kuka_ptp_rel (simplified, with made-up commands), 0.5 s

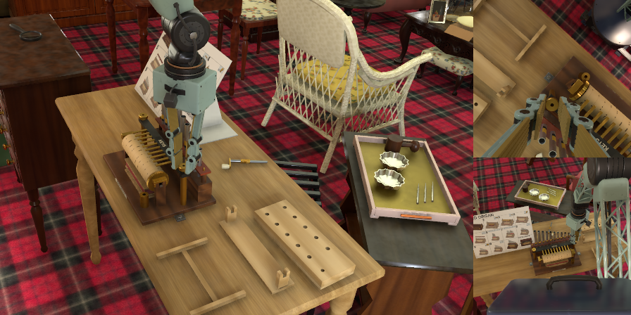R joints 8 39 113 0 29 139, 729 -98 931, 0 0 -100, -54 84 0, 25. Torso joints 154. Camera 295 -1013 1648, 44 69 -57, 86 -50 7

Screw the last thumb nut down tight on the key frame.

PTP_REL {A1 0.03, A2 -0.01, A3 0.02, A4 0.14, A5 -0.02, A6 24.83}
GRIP(39.8)
